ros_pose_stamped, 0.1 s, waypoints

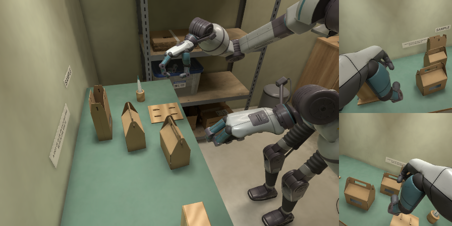R 708 -171 261, 19 40 -89, 96 13 26, 27, tips 24 25 133, 25 91 136, 8 54 93. L 656 210 254, 28 -33 -90, -96 -13 -25, 27, tips 24 -26 133, 25 -91 135, 9 -55 93. Base. Camera 895 598 697, -16 -77 -62, -98 21 0
right_pose: {position: {x: 0.7080, y: -0.1713, z: 0.2607}, orientation: {x: -0.622, y: -0.749, z: -0.222, w: 0.059}}
right_gripper: {position: 0.0267}
right_thumb: {thumb_x: 0.0241, thumb_y: 0.0254, thumb_z: 0.1332}
right_index: {index_x: 0.0245, index_y: 0.0911, index_z: 0.1355}
right_middle: {middle_x: 0.0083, middle_y: 0.0540, middle_z: 0.0933}
left_pose: {position: {x: 0.6557, y: 0.2105, z: 0.2539}, orientation: {x: 0.718, y: -0.660, z: 0.221, w: 0.028}}
left_gripper: {position: 0.0270}
left_thumb: {thumb_x: 0.0239, thumb_y: -0.0256, thumb_z: 0.1333}
left_index: {index_x: 0.0246, index_y: -0.0915, index_z: 0.1354}
left_middle: {middle_x: 0.0087, middle_y: -0.0546, middle_z: 0.0929}
base: {forward: 0.0000, left: 0.0000, turn_left: 0.000}

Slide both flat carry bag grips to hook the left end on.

finished: true
